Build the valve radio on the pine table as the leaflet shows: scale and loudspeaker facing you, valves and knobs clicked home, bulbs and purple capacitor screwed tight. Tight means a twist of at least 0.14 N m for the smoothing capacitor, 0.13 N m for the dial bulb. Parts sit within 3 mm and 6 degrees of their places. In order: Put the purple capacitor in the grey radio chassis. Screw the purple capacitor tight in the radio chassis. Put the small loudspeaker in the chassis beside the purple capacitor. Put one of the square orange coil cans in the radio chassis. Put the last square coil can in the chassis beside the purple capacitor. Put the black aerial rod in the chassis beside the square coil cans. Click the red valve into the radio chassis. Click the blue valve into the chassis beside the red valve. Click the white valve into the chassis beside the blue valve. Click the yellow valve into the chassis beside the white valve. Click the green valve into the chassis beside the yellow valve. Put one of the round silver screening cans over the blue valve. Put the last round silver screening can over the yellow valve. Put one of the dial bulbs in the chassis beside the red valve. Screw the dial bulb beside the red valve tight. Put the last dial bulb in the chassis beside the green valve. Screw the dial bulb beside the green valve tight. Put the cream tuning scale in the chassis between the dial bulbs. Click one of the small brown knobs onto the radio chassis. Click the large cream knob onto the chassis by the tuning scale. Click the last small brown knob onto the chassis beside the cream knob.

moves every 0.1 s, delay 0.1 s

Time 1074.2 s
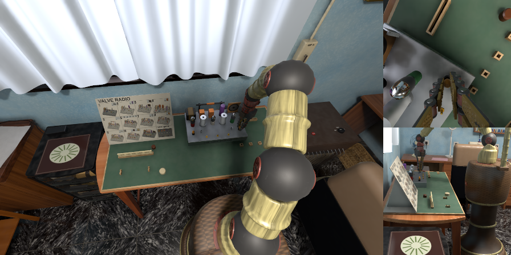C555 R576714404500600500564500423013e560570332

R499498498500556500500
R499498498499559500500
R499498498499559500500
R499498498500558500500
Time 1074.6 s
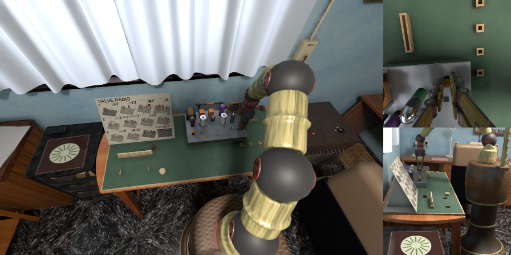C555 R576714404500600500499500400013e560570332

R499497499500558500500
R499497499499559500500
R499497499499559500500
R499497499500558500500
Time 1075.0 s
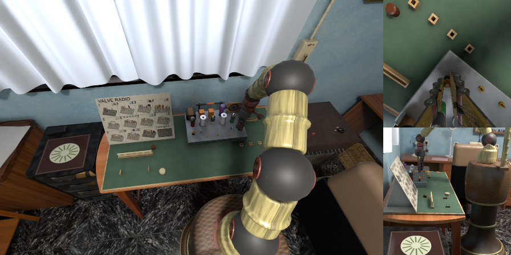C555 R576714404500600500425500434013e560570332

R499497499500558500500
R499497499500559500500
R499497500500559499500
R499497500500558499500
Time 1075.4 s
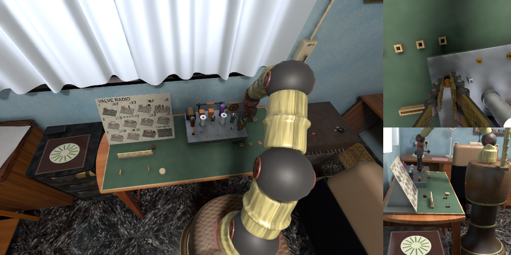C555 R576714403500600500401500510013e560570332

R500497500500558500500
R500497499500559500500
R500497499500559499500
R500497499500558499500
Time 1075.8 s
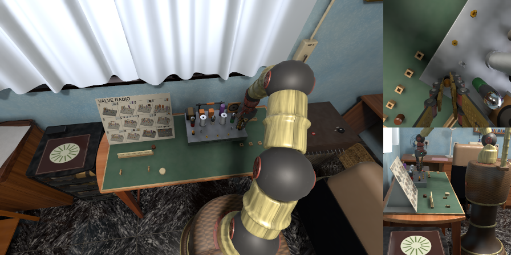C555 R576714404499600500441500581013e560570332

R500497499500558499500
R500497499500559499500
R500497499500559499500
R500497499500558499500
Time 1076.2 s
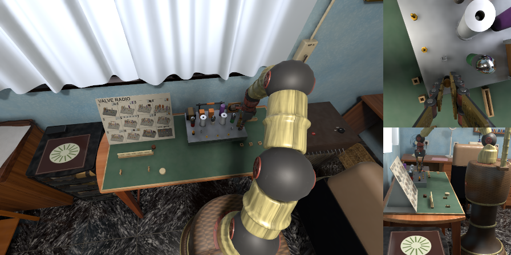C555 R576714404500600500520500598013e560570332

R501497499500558500500
R500497499500559500500
R500497499500560499500
R500497499499556499500
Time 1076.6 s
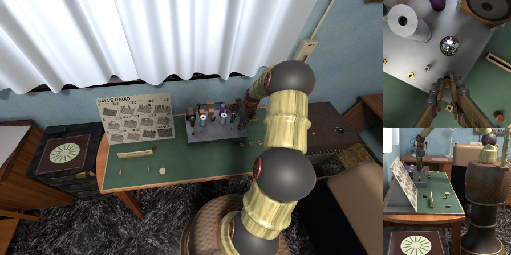C555 R576714404499600501585500552013e560570332

R500497499500536500500
R500497499500515500500
hold
hold
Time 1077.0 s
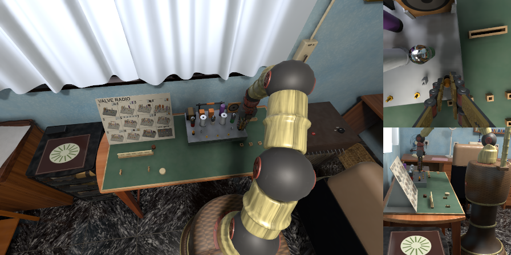C555 R576714404500600500600500502012e560570332

R500497499500500500510
hold
hold
hold
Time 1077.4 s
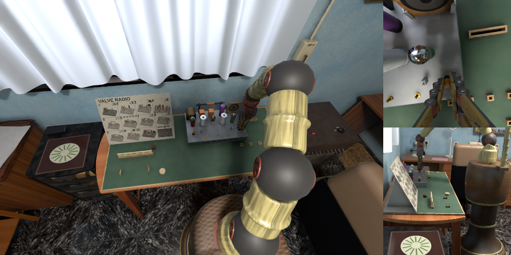C555 R576714404499600500600501502013e560570332

hold
R499499498
hold
hold
hold
